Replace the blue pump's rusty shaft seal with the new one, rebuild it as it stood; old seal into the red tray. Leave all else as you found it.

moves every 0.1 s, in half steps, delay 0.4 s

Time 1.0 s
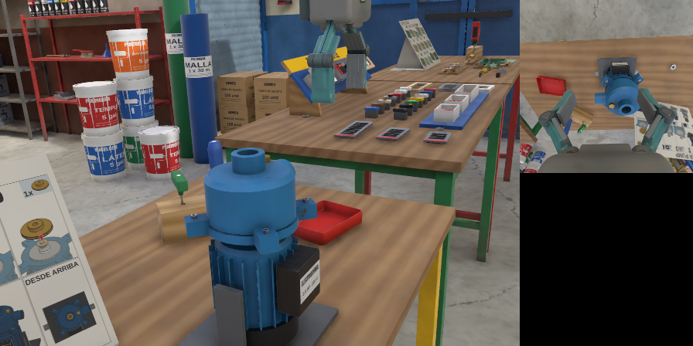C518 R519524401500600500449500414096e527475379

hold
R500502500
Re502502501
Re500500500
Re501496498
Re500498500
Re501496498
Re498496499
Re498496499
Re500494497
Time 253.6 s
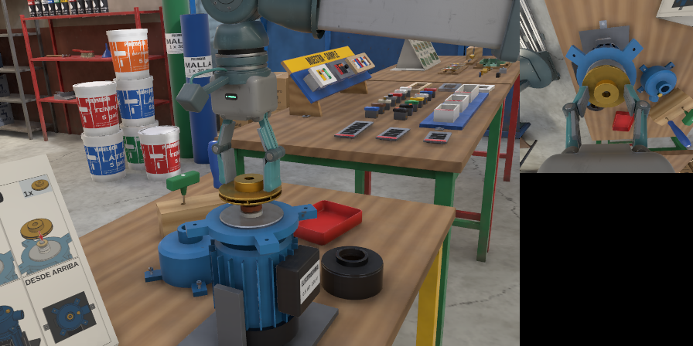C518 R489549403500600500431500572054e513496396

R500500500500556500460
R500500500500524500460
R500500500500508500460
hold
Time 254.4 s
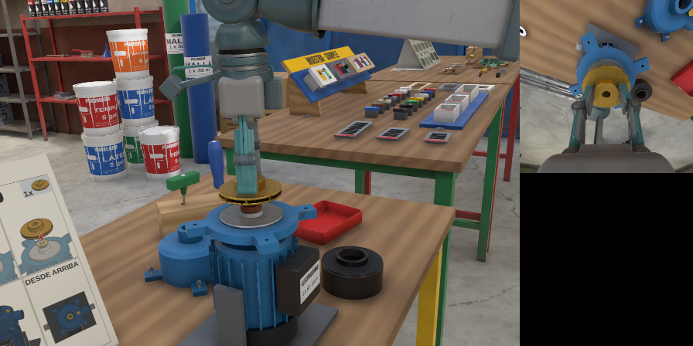C518 R489549403500600500510500600040e513496396

R500500500500382500500
R500500500500364500500
R500500500500356500500
R500500500500352500500
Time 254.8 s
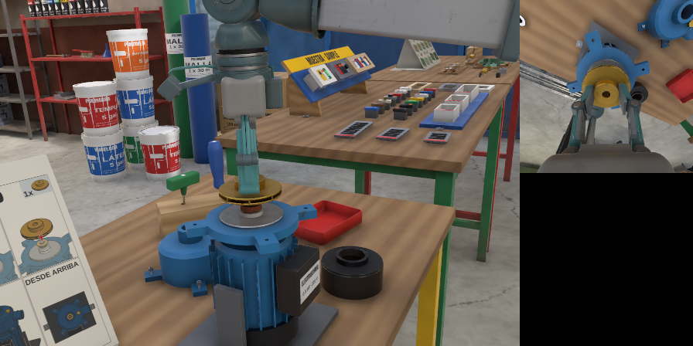C518 R489549403500600500485500599040e513496396

R500500500500352500500
R500500500500352500500
R500500500500352500500
R500500500500352500500
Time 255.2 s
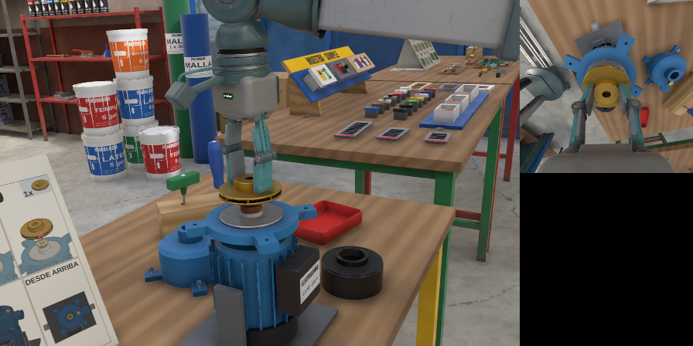C518 R489549403500600500418500557040e513496396

R500500500500352500500
R500500500500350500500
R500500500500350500500
R500500500500352500500
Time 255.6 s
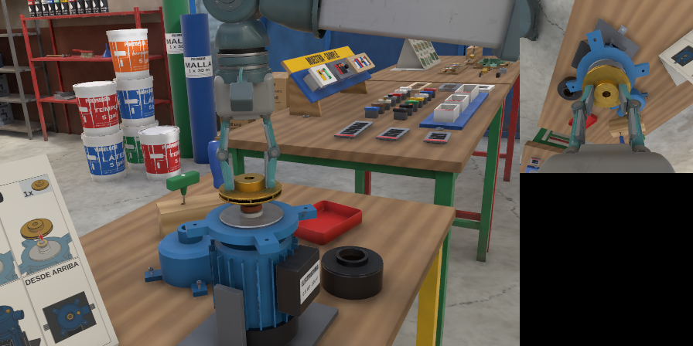C518 R489549403500600500403500474040e513496396

R500500500500352500500
R500500500500352500500
R500500500500352500500
R500500500500352500500
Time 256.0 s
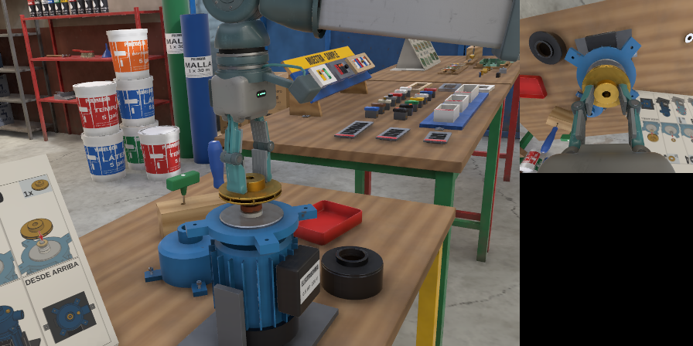C518 R489549403500600500458500409040e513496396

R500500500500352500500
R500500500500350500500
R500500500500350500500
R499500498500352500500
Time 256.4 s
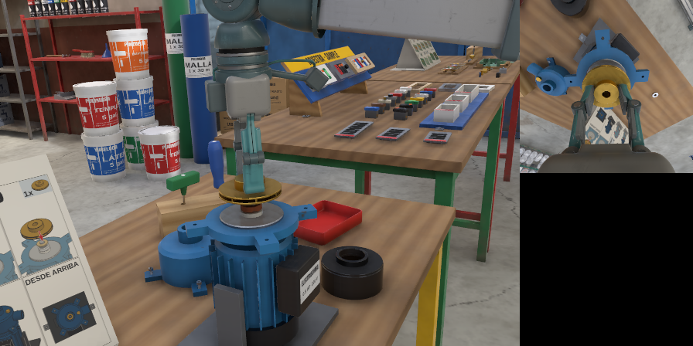C518 R489549403500600500542500409040e513496396

R499500498500352500500
R500500500500352500500
R500500500500352500500
R500500500500360500500
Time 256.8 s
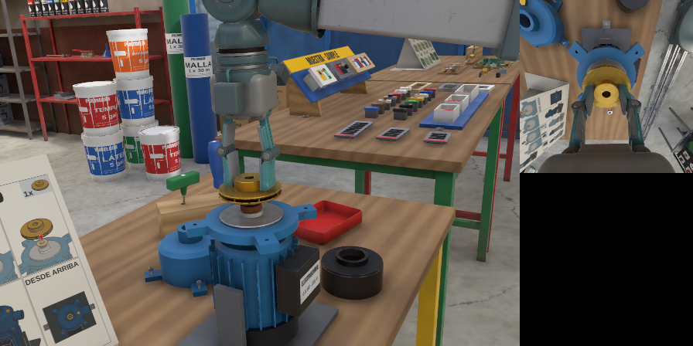C518 R489549403500600500597500474040e513496396

R500500500500372500500
R500500500500404500500
R500500500500444500500
R500500500500476500500
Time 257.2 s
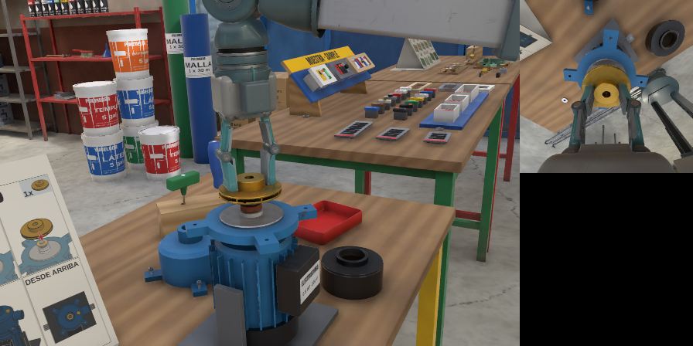C518 R489549403500600500583500556040e513496396

hold
hold
hold
R500500500500500500514
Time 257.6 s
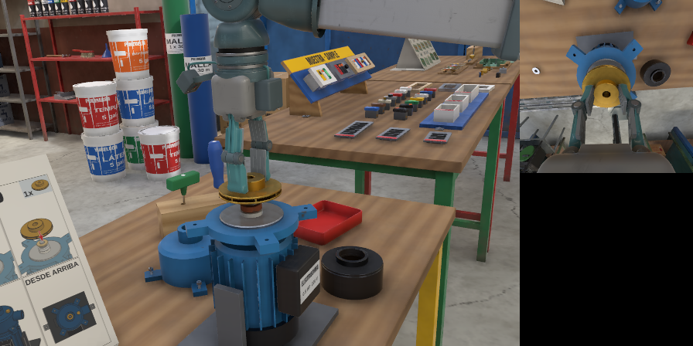C518 R489549403500600500552500585040e513496396

hold
hold
hold
R500500500500504500500
R500500500500534500500
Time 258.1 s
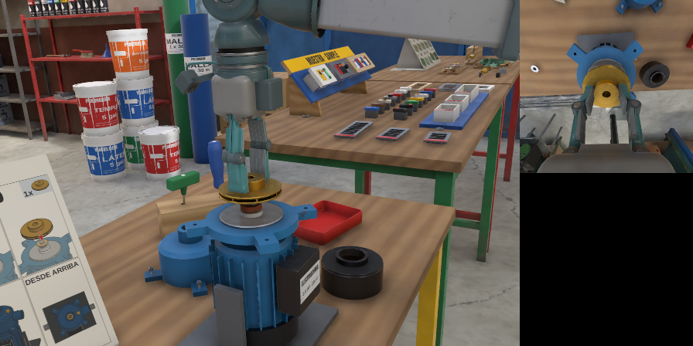C518 R489549403500600500551500586045e513496396

R500500500500568500500
R500500500500604500500
R500500500500628500500
R500500500500642500500
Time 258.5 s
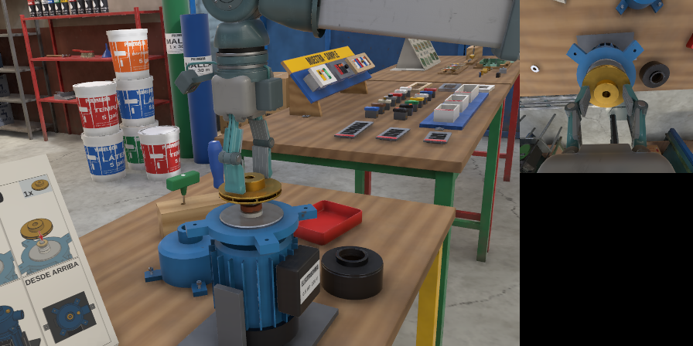C518 R489549403500600500553500585054e513496396

R500500500500646500500
R500500500500648500500
R500500500500648500500
R500500500500648500500
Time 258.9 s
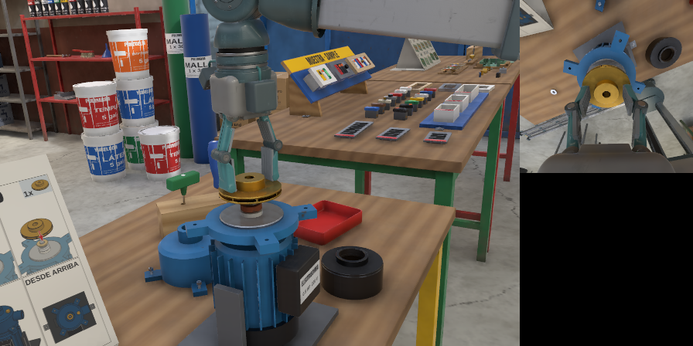C518 R489549403500600500592500539054e513496396

R500500500500648500500
R500500500500648500500
R500500500500648500500
R500500500500648500500
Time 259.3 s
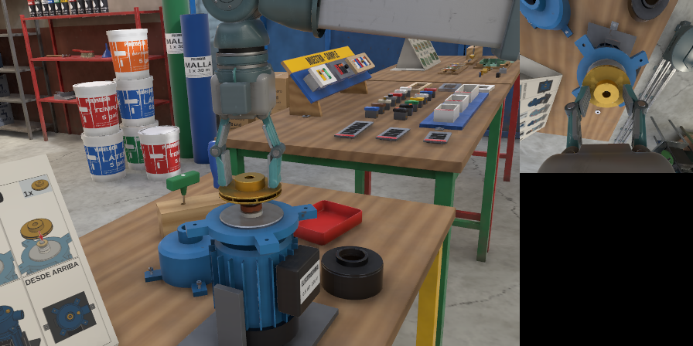C518 R489549403500600500590500455054e513496396

R500500500500648500500
R500500500500650500500
R500500500500650500500
R500500500500648500500
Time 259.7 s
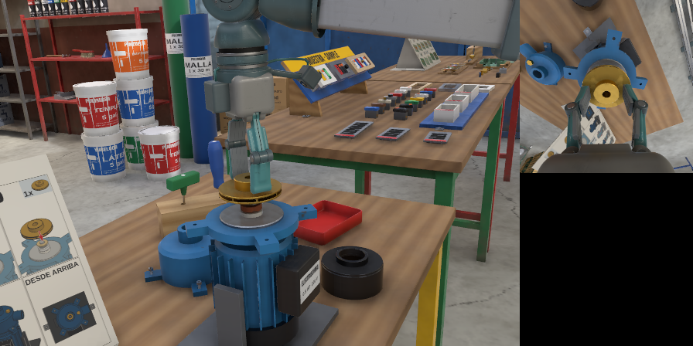C518 R489549403500600500524500403054e513496396

R500500500500648500500
R500500500500648500500
R500500500500648500500
R500500500500648500500
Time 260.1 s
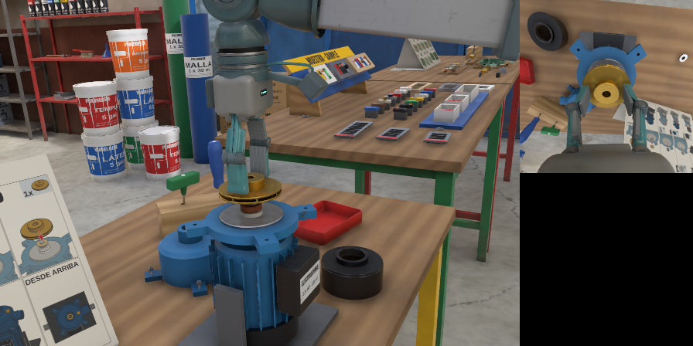C518 R489549403500600500441500420054e513496396

R500500500500648500500
R500500500500648500500
R500500500500648500500
R500500500500650500500
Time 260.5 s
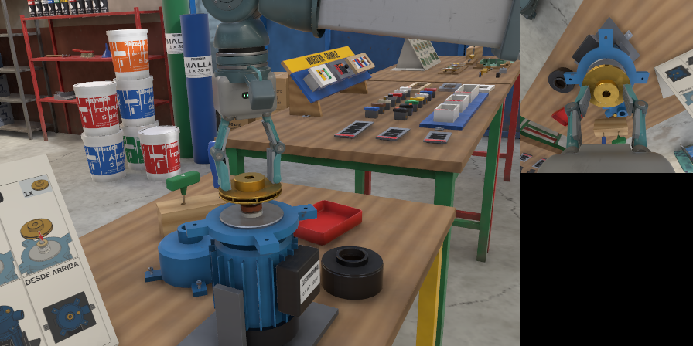C518 R489549403500600500400500493054e513496396

R500500500500646500500
R500500500500634500500
R500500500500614500460
R500500500500576500460
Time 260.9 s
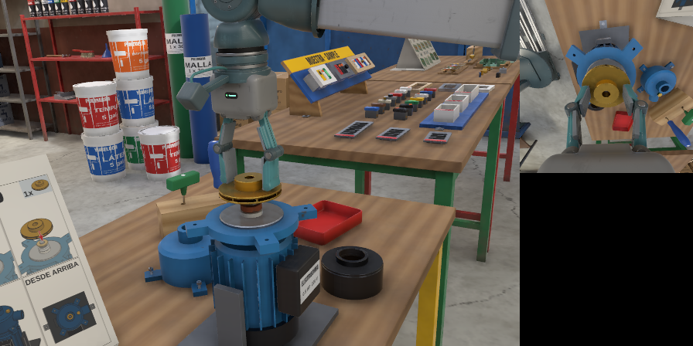C518 R489549403500600500431500572054e513496396

R500500500500540500460
hold
R500500500500504500460
R500500500501500502460
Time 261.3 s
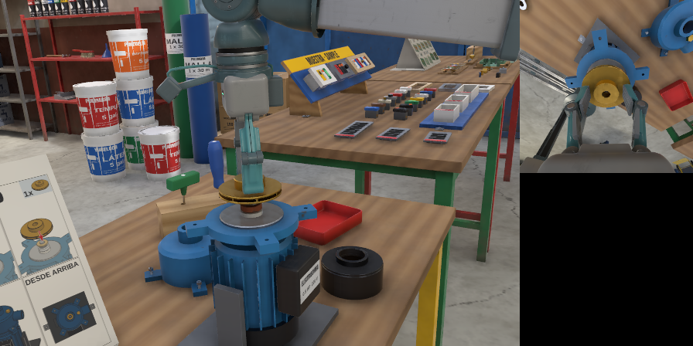C518 R489549403500600500499500600054e513496396

R500500500501494502500
R500500500500466500500
R500500500502432499500
R500500500502394499500
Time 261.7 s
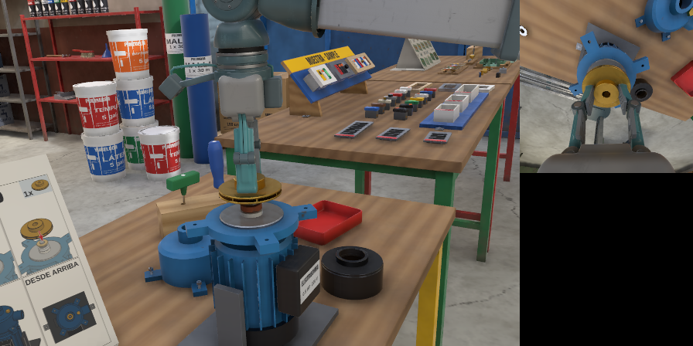C518 R489549403500600500510500600040e513496396

R500500500500372500500
R500500500500358500500
R500500500500354500500
R500500500500352500500
